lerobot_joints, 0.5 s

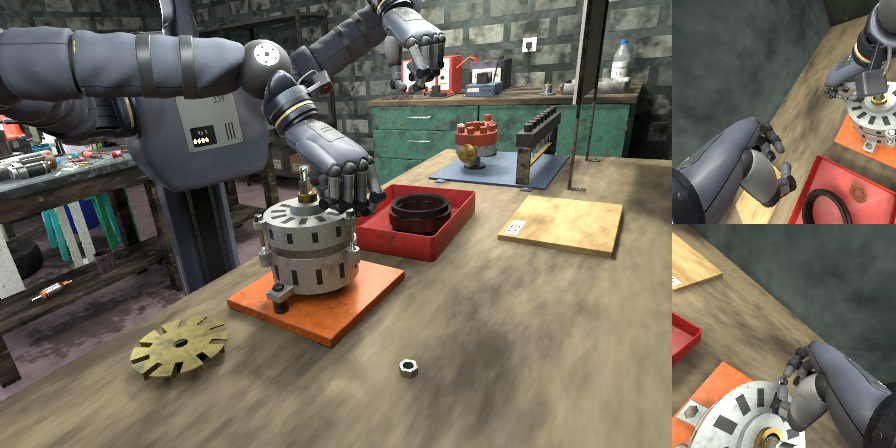R joints 106 25 -103 97 71 -63 63, 584 -18 141, 0 0 -100, 96 29 -1, 4, tips 18 33 106, 18 62 108, 7 43 70, -10 41 60, -22 40 55. L joints 136 51 -113 112 94 -66 46, 514 182 274, 1 0 -100, -97 26 -1, 6, tips 18 -32 106, 18 -62 108, 7 -44 74, -10 -40 66, -21 -39 60. Torso joints 608. Camera 1002 -344 345, -75 55 -37, 62 78 -9
{"right_j1.pos": 106.3, "right_j2.pos": 24.7, "right_j3.pos": -102.6, "right_j4.pos": 97.4, "right_j5.pos": 71.5, "right_j6.pos": -63.1, "right_j7.pos": 63.3, "right_grip.pos": 5, "right_thumb_x.pos": 18.1, "right_thumb_y.pos": 33.2, "right_thumb_z.pos": 105.7, "right_index_x.pos": 17.8, "right_index_y.pos": 62.0, "right_index_z.pos": 107.9, "right_middle_x.pos": 6.7, "right_middle_y.pos": 43.1, "right_middle_z.pos": 69.5, "right_ring_x.pos": -9.7, "right_ring_y.pos": 40.8, "right_ring_z.pos": 60.2, "right_little_x.pos": -21.9, "right_little_y.pos": 40.4, "right_little_z.pos": 54.5, "left_j1.pos": 135.7, "left_j2.pos": 51.3, "left_j3.pos": -112.9, "left_j4.pos": 112.4, "left_j5.pos": 94.4, "left_j6.pos": -65.6, "left_j7.pos": 46.2, "left_grip.pos": 6, "left_thumb_x.pos": 18.1, "left_thumb_y.pos": -32.0, "left_thumb_z.pos": 106.5, "left_index_x.pos": 17.8, "left_index_y.pos": -62.5, "left_index_z.pos": 107.9, "left_middle_x.pos": 6.7, "left_middle_y.pos": -43.8, "left_middle_z.pos": 73.8, "left_ring_x.pos": -9.9, "left_ring_y.pos": -40.4, "left_ring_z.pos": 66.0, "left_little_x.pos": -21.5, "left_little_y.pos": -39.0, "left_little_z.pos": 59.8, "t1.pos": 607.8}

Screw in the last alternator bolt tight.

{"right_j1.pos": 97.0, "right_j2.pos": 28.6, "right_j3.pos": -92.0, "right_j4.pos": 85.4, "right_j5.pos": 101.0, "right_j6.pos": -54.8, "right_j7.pos": -8.7, "right_grip.pos": 6, "right_thumb_x.pos": 18.1, "right_thumb_y.pos": 32.3, "right_thumb_z.pos": 105.8, "right_index_x.pos": 17.8, "right_index_y.pos": 62.8, "right_index_z.pos": 107.9, "right_middle_x.pos": 6.5, "right_middle_y.pos": 43.3, "right_middle_z.pos": 74.5, "right_ring_x.pos": -9.7, "right_ring_y.pos": 40.7, "right_ring_z.pos": 65.5, "right_little_x.pos": -21.8, "right_little_y.pos": 40.4, "right_little_z.pos": 57.5, "left_j1.pos": 135.7, "left_j2.pos": 51.3, "left_j3.pos": -112.9, "left_j4.pos": 112.3, "left_j5.pos": 94.4, "left_j6.pos": -65.6, "left_j7.pos": 46.2, "left_grip.pos": 6, "left_thumb_x.pos": 18.4, "left_thumb_y.pos": -31.9, "left_thumb_z.pos": 106.5, "left_index_x.pos": 17.8, "left_index_y.pos": -62.4, "left_index_z.pos": 107.8, "left_middle_x.pos": 6.6, "left_middle_y.pos": -43.6, "left_middle_z.pos": 73.5, "left_ring_x.pos": -9.9, "left_ring_y.pos": -40.4, "left_ring_z.pos": 66.0, "left_little_x.pos": -21.1, "left_little_y.pos": -39.1, "left_little_z.pos": 59.5, "t1.pos": 607.6}
